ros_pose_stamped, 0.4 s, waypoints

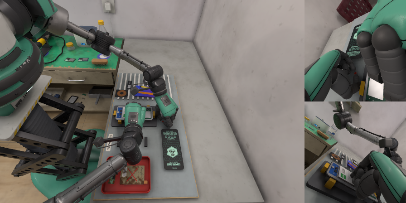R 411 28 53, 0 64 -76, 1 76 64, 0, tips 21 44 80, 17 47 124, 6 44 74, -10 40 66, -22 39 60. L 547 3 10, 3 -5 -100, -58 81 -6, 5, tips 18 -32 107, 18 -61 108, 6 -43 74, -10 -40 67, -21 -39 60. Base. Camera 457 -335 538, 6 65 -75, 100 -2 6
right_pose: {position: {x: 0.4107, y: 0.0283, z: 0.0531}, orientation: {x: -0.003, y: -0.939, z: -0.343, w: 0.003}}
right_gripper: {position: 0.0000}
right_thumb: {thumb_x: 0.0210, thumb_y: 0.0439, thumb_z: 0.0803}
right_index: {index_x: 0.0174, index_y: 0.0467, index_z: 0.1242}
right_middle: {middle_x: 0.0060, middle_y: 0.0435, middle_z: 0.0742}
right_ring: {ring_x: -0.0101, ring_y: 0.0399, ring_z: 0.0663}
right_little: {little_x: -0.0224, little_y: 0.0389, little_z: 0.0596}
left_pose: {position: {x: 0.5472, y: 0.0026, z: 0.0103}, orientation: {x: -0.304, y: 0.952, z: -0.027, w: 0.007}}
left_gripper: {position: 0.0048}
left_thumb: {thumb_x: 0.0175, thumb_y: -0.0325, thumb_z: 0.1065}
left_index: {index_x: 0.0179, index_y: -0.0612, index_z: 0.1078}
left_middle: {middle_x: 0.0060, middle_y: -0.0434, middle_z: 0.0745}
left_ring: {ring_x: -0.0099, ring_y: -0.0404, ring_z: 0.0665}
left_little: {little_x: -0.0214, little_y: -0.0389, little_z: 0.0601}
base: {forward: 0.0000, left: 0.0000, turn_left: 0.000}

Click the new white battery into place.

right_pose: {position: {x: 0.4112, y: 0.0283, z: 0.0385}, orientation: {x: -0.004, y: -0.940, z: -0.342, w: 0.003}}
right_thumb: {thumb_x: 0.0217, thumb_y: 0.0443, thumb_z: 0.0805}
right_index: {index_x: 0.0172, index_y: 0.0484, index_z: 0.1244}
right_middle: {middle_x: 0.0063, middle_y: 0.0434, middle_z: 0.0740}
right_ring: {ring_x: -0.0102, ring_y: 0.0400, ring_z: 0.0664}
right_little: {little_x: -0.0222, little_y: 0.0387, little_z: 0.0598}
left_pose: {position: {x: 0.5479, y: 0.0028, z: 0.0090}, orientation: {x: -0.304, y: 0.952, z: -0.027, w: 0.007}}
left_gripper: {position: 0.0052}
left_thumb: {thumb_x: 0.0168, thumb_y: -0.0325, thumb_z: 0.1071}
left_index: {index_x: 0.0176, index_y: -0.0612, index_z: 0.1077}
left_middle: {middle_x: 0.0059, middle_y: -0.0434, middle_z: 0.0746}
left_ring: {ring_x: -0.0100, ring_y: -0.0404, ring_z: 0.0666}
left_little: {little_x: -0.0212, little_y: -0.0389, little_z: 0.0602}
base: {forward: 0.0001, left: 0.0001, turn_left: 0.000}
